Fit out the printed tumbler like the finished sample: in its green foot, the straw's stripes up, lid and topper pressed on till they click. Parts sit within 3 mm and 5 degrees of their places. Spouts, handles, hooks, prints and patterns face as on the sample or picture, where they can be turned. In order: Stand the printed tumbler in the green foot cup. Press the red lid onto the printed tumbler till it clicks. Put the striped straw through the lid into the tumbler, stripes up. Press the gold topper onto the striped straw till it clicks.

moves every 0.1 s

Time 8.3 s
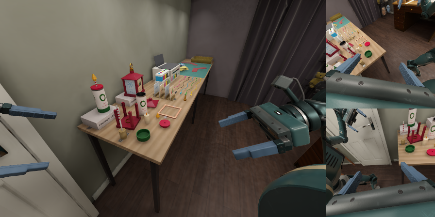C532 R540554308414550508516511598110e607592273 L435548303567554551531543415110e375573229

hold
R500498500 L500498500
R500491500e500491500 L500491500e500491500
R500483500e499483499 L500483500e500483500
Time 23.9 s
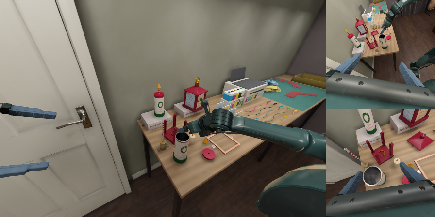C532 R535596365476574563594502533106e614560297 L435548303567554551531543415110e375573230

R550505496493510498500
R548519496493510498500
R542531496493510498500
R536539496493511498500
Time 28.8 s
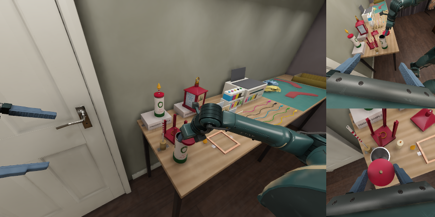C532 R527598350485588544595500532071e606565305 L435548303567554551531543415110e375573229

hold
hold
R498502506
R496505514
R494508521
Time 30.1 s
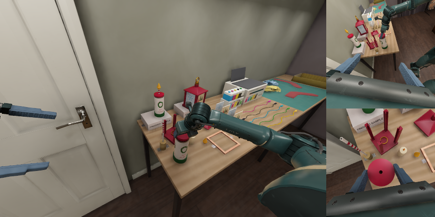C532 R524604363485588545595500532071e600570309 L435548303567554551531543415110e375573229

R500502501
R500501500
R499501499
R499501498
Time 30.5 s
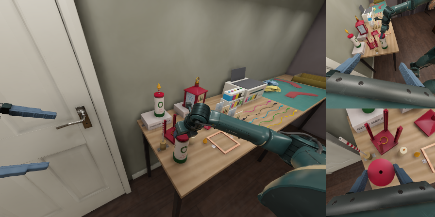C532 R523605363485588545595500532071e599570309 L435548303567554551531543415110e375573229

R500500498
R502500499
R502501500
R501503501
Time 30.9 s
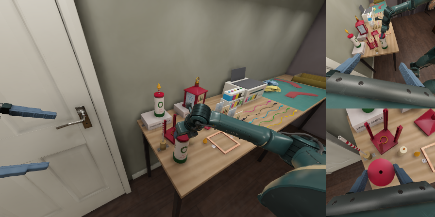C532 R524605362485588545595500532071e600570308 L435548303567554551531543415110e375573229

R499506501
R499505500
hold
hold
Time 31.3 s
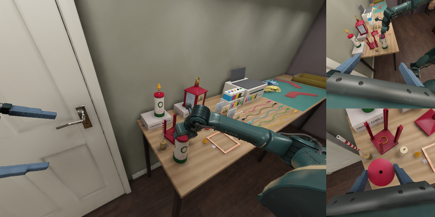C532 R524606363485588545595500532071e600571308 L435548303567554551531543415110e375573230

R500503499499500500512
hold
hold
R500499501
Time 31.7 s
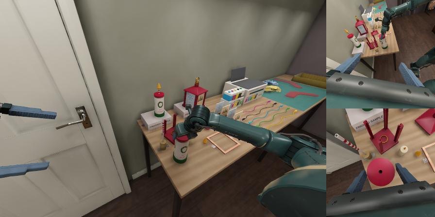C532 R524607362485588544595500532083e600571308 L435548303567554551531543415110e375573229

R500498501
R500491501
R500484500
R499486501
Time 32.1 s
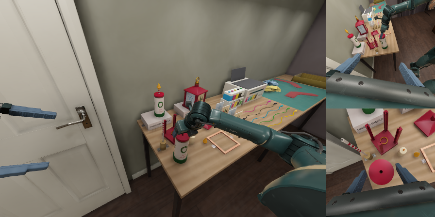C532 R524602363485588544595500532083e600570309 L435548303567554551531543415110e375573229

R499493502
hold
hold
R500500500500500500468
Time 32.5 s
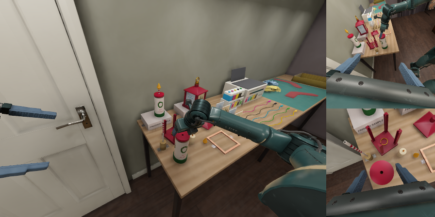C532 R523601363485588544595500532082e599570310 L435548303567554551531543415110e375573229

hold
hold
hold
hold
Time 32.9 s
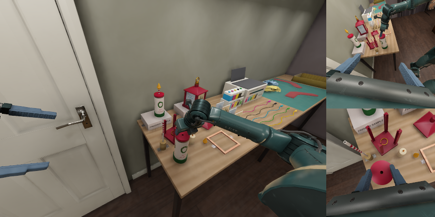C532 R523601363485588544595500532051e599570310 L435548303567554551531543415110e375573229

hold
R500501500
R501505500
R501510499
R500513499
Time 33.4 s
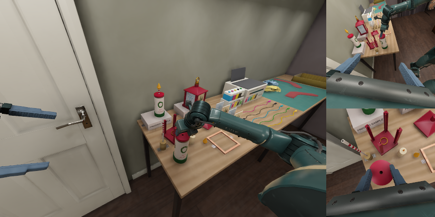C532 R524603363485588545595500532051e599570309 L435548303567554551531543415110e375573230

R500515499
R500519499
R501523499
R501523498
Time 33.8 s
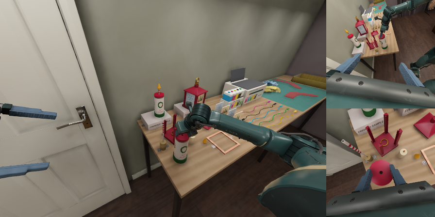C531 R523604365484587547595500532051e600571309 L435548303567553551531543415110e375573230

hold
R500518498
R501513498
R500508499
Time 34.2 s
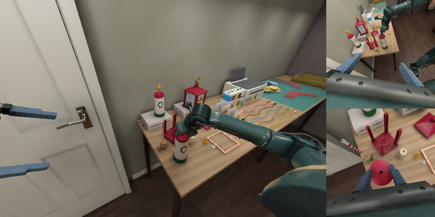C532 R524603364484587547595500532051e600570309 L435548303567554551531543415110e375573230

R500504499
R500503499
hold
hold
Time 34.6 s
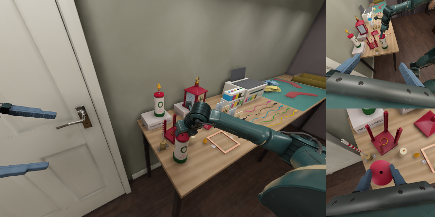C532 R524603363485588545595500532051e599570309 L435548303567554551531543415110e375573230

R500495500499499499500
R498486500498498499495
R490474505496497499500
R481468509494495497500
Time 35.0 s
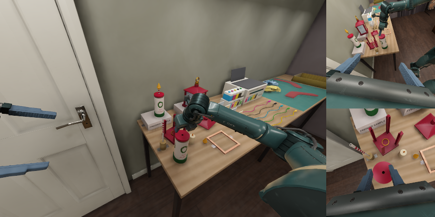C532 R521596365485590541594500535046e597569312 L435548303567554551531543415110e375573230

R471467514493493497500
R466473517492493497500
R463487518492493496500
R464500518493494496500
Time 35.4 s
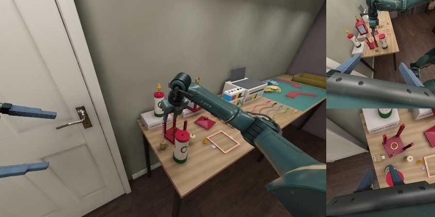C532 R506587372486595528589500545046e578565324 L435548303567554551531543415110e375573230

R473506514495496498500
R484506509498497499500
R493504504
R497502502500500500500
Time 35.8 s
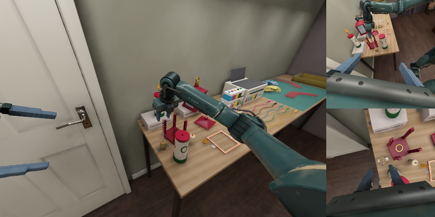C532 R500589375487596524588500548046e568564328 L435548303567554551531543415110e375573230

hold
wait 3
R500500500
hold
hold
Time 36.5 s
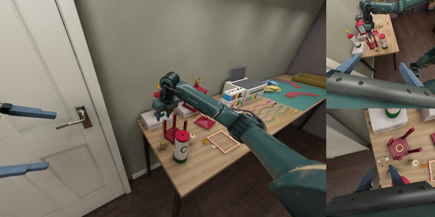C532 R500589376487596524588500548046e568564328 L435548303567554551531543415110e375573229

R502507503500500500482
R503516507
R502524507
R500526505
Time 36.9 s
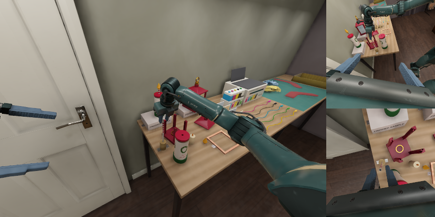C532 R500596378487596524588500548028e568566327 L435548303567554551531543415110e375573229

R499524503
R499519503500500500479
R499512501
R499505500
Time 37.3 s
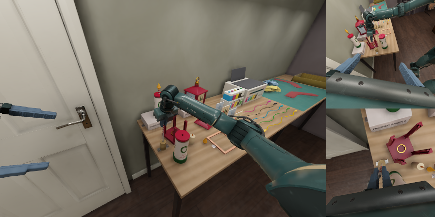C532 R500603379487596524588500548008e568569326 L435548303567554551531543415110e375573229

R500501500
hold
hold
hold
R500493500
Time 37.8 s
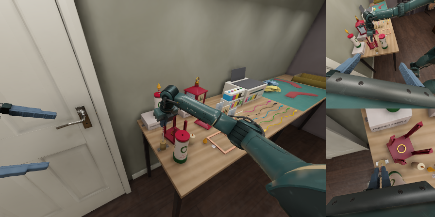C532 R500603379487596524588500548007e568569326 L435548303567554551531543415110e375573230

R500483500
R500469500
R500458501
R500452501
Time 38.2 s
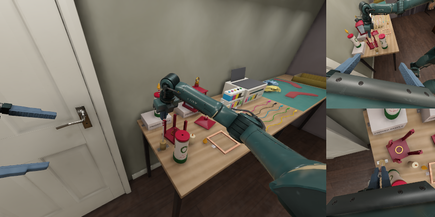C532 R500591379487596524588500548007e567564328 L435548303567554551531543415110e375573229

R500450500
R502450497e500469507
R507451494e510460505
R516454489e522460500
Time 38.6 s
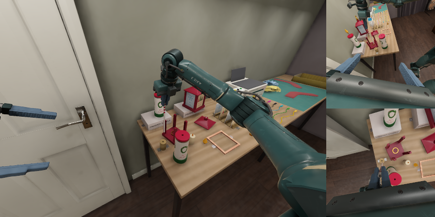C532 R502567377487596524588500548007e567550331 L435548303567554551531542415110e375573229

R524460483500500500500e531463495
R530469477e538469489 Le500500501
R534477474e540475485
R535490473e540486482
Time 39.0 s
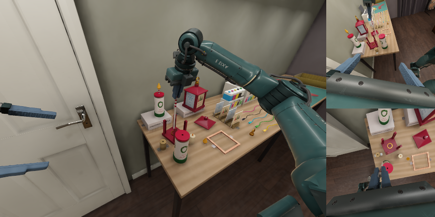C532 R516554367487596525588499548007e582536327 L435548303567554551531543415110e375573230

R533500474
R525505481
R515505488
R507503495
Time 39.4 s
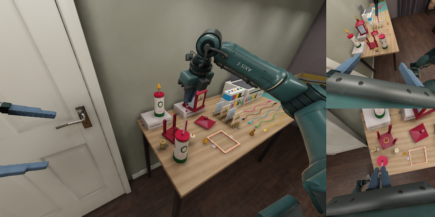C532 R525556359487596524588500548007e594536320 L435547303567554551531543415110e375573230

R502501498
hold
hold
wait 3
R499502503
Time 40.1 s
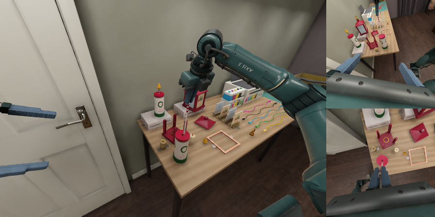C532 R525556359487596524588500548007e595536320 L435547303567554551531543415110e375573230

R498504505
R498505506
R498505505
R499505503
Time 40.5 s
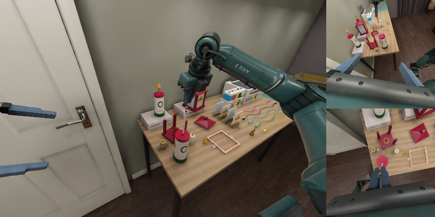C532 R525558361487596524588500548007e594537321 L435547303567554551531543415110e375573230

R499506501
R500506500
R500506500
R500505500
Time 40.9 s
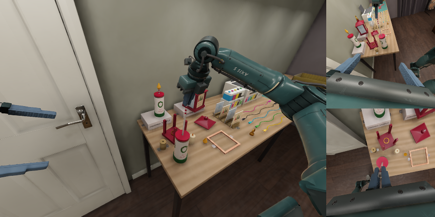C532 R524561361487596524588500548007e594538320 L435547303567554551531543415110e375573230

R500505500
R500504500
hold
hold
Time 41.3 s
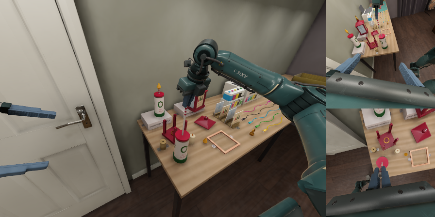C532 R524562361487596524588500548007e594538320 L435547303567554551531543415110e375573230

hold
R501508500
R501518500
R500530500
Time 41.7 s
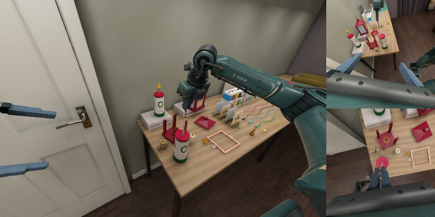C532 R524567361487596524588500548007e595540320 L435547303567554551531543415110e375573230

R500539500
R500544500501500500500
R501546500
R501546500
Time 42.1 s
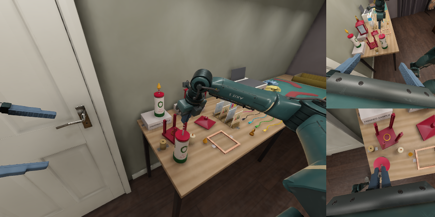C532 R524585362487596525588500548007e598546317 L435547303567554551531543415110e375573230

R501543499
R500533499
R500523500
R500512500
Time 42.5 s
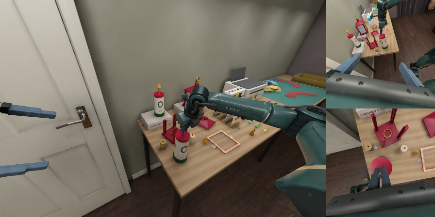C532 R524598361487596525588500548007e599551316 L435547303567554551531543415110e375573230

hold
hold
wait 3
R500499501
Re501496500
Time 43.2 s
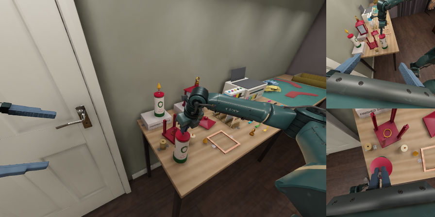C532 R524598361487596525588500548007e599551316 L435547303567554551531543415110e375573230

R500499500
hold
hold
R499505500
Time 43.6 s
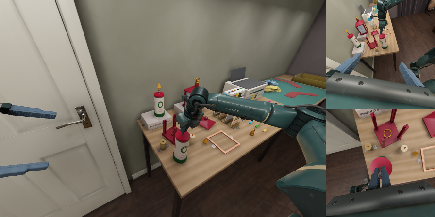C532 R524598361487596525588500548007e599550316 L435548303567554551531543415110e375573230

R499510500
R499512500
R500511500
R500507500
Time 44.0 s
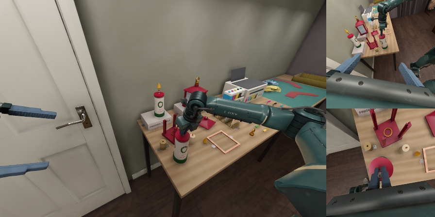C532 R524602362487596525588500548007e599552316 L435548303567554551531543415110e375573230

hold
hold
R500503500499499500520
hold
R500503499500500500500
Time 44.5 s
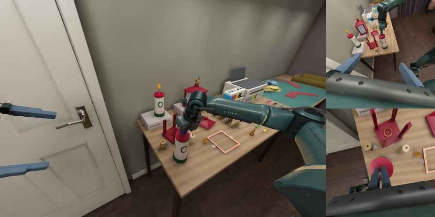C532 R524602362487596525588500548007e599552316 L435548303567554551531543415110e375573230

hold
hold
hold
hold
